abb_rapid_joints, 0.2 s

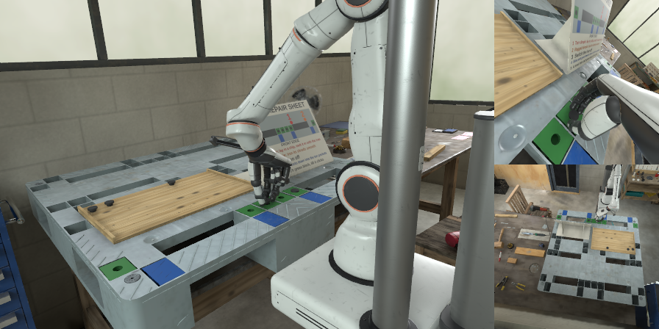R joints -7 -3 137 -66 61 99, 457 -78 1001, 0 0 -100, 27 -96 0, 22, tips 21 45 176, 34 89 178, 9 88 177, -15 61 80, -31 60 72. Torso joints 573. Base. Camera -249 589 1396, 73 -62 -28, -66 -75 -6
MoveAbsJ [-7.4,-3.2,137.1,-65.6,60.5,98.9], vmax, fine, tool0;
g_MoveTo 22.3;
Set_thumb [21.4,44.8,176.2];
Set_index [33.8,88.6,177.8];
Set_middle [8.9,88.2,177.4];
Set_ring [-14.6,61.0,79.6];
Set_little [-31.2,59.5,71.9];
Set_torso [572.7];
Set_base [0.0,0.0,0.0];

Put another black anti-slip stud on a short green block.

MoveAbsJ [-7.4,-3.2,137.1,-65.6,60.5,99.0], vmax, fine, tool0;
g_MoveTo 24.4;
Set_thumb [21.4,44.2,176.1];
Set_index [33.8,90.6,177.8];
Set_middle [8.9,90.2,177.4];
Set_ring [-15.0,61.5,79.4];
Set_little [-30.5,59.5,71.8];
Set_base [0.1,-0.1,0.0];
